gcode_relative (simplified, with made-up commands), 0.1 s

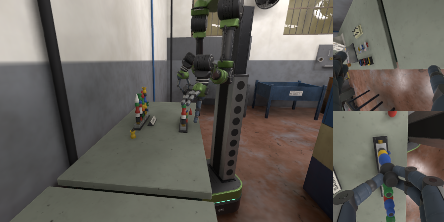R 254 -29 238, -12 7 -99, -94 31 14, 11, tips 0 -14 144, 12 15 147, -12 14 147. L 405 523 242, 52 49 -70, -51 -47 -72, 126, tips 0 75 145, 12 -74 147, -12 -74 147. Base. Camera 661 1187 462, -20 -93 -29, -98 21 0

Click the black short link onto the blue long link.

T1 G91 G1 X-0.3 Y-0.1 Z-4.3 A0.3 B0.6 C0.0 S0.0
